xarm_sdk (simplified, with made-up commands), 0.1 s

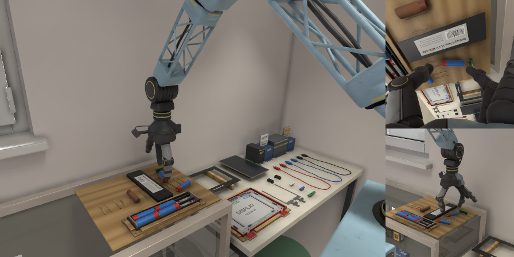R 743 17 57, 2 -1 -100, 90 -44 3, 78, tips 0 -52 176, 30 125 157, 0 49 178, -30 125 157. Camera 107 544 465, 65 -69 -31, -73 -69 1
arm.set_servo_cartesian([743.5, 17.3, 57.0, 178.4, 0.2, 63.6])
arm.set_gripper_position(434)
arm.move_thumb(0.0, -51.6, 176.2)
arm.move_index(30.3, 124.9, 156.8)
arm.move_middle(0.0, 49.5, 178.0)
arm.move_ring(-30.3, 124.9, 156.8)

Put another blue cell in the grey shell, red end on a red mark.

arm.set_servo_cartesian([744.4, 15.5, 49.8, 178.2, -0.1, 64.7])
arm.set_gripper_position(433)
arm.move_thumb(0.0, -51.5, 176.2)
arm.move_index(30.3, 124.8, 156.8)
arm.move_middle(0.0, 49.1, 177.9)
arm.move_ring(-30.3, 124.8, 156.9)
